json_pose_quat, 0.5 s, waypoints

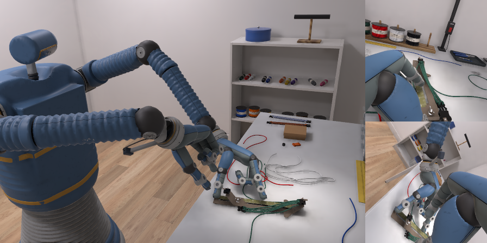R 888 -118 170, 46 15 -88, -12 99 11, 36, tips 26 32 197, 26 118 200, 11 69 119, -18 65 106. L 957 11 34, 23 -69 -69, -97 -24 -9, 96, tips 26 10 198, 27 -154 201, 11 -70 120, -18 -65 106. Camera 1230 -939 729, -43 82 -39, 89 44 -4
{"right": {"position": [0.888, -0.118, 0.170], "rotation": [0.240, -0.043, 0.967, 0.069], "gripper": 0.036, "thumb": [0.026, 0.032, 0.197], "index": [0.026, 0.118, 0.200], "middle": [0.011, 0.069, 0.119], "ring": [-0.018, 0.065, 0.106]}, "left": {"position": [0.957, 0.011, 0.034], "rotation": [0.211, 0.713, -0.580, 0.333], "gripper": 0.096, "thumb": [0.026, 0.010, 0.198], "index": [0.027, -0.154, 0.201], "middle": [0.011, -0.070, 0.120], "ring": [-0.018, -0.065, 0.106]}}

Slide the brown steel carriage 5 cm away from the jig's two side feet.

{"right": {"thumb": [0.026, 0.032, 0.198], "index": [0.027, 0.117, 0.200], "middle": [0.011, 0.070, 0.119]}, "left": {"rotation": [0.213, 0.711, -0.580, 0.335], "gripper": 0.093, "thumb": [0.026, 0.006, 0.198], "index": [0.027, -0.159, 0.200]}}
